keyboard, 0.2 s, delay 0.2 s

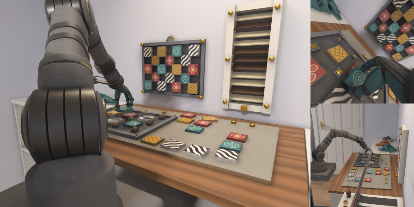R -138 201 861, 1 100 0, 54 -1 84, 51, tips 13 6 105, 17 70 105, 4 70 105. Base. Camera 270, 0 21 98, 100 1 0

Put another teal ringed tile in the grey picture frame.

> a2 x15
